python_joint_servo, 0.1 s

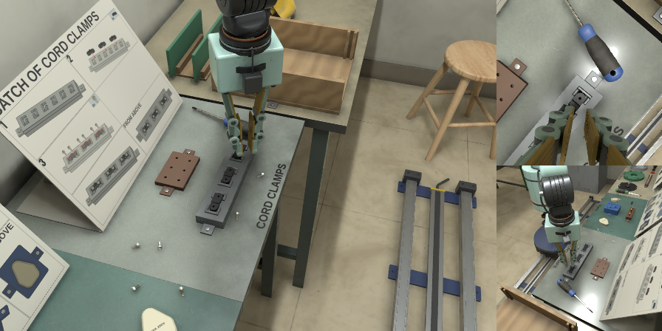R joints 49 52 88 0 39 10, 610 -656 65, 0 0 -100, -85 -52 0, 18. Torso joints 145. Camera 394 28 726, 21 -67 -71, -96 -29 0
arm.servo_j([0.847, 0.908, 1.544, -0.001, 0.684, 0.173])
arm.gripper.move(0.018)
torso.move(0.145)

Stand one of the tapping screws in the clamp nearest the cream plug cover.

arm.servo_j([0.852, 0.898, 1.570, -0.005, 0.670, -0.170])
